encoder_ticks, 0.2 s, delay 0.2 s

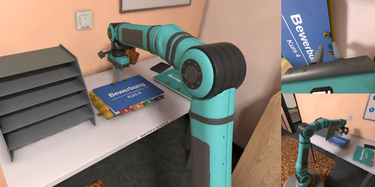R joints 17 14 90 0 76 75, 760 -218 112, 0 0 -100, 100 -4 0, 28. Base. Camera 59 382 641, 56 -62 -56, -70 -71 8
2245,2205,3071,2049,2916,2900,28,0,0,2048

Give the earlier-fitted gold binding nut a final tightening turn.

2220,2200,3080,2047,2911,2409,28,0,0,2048
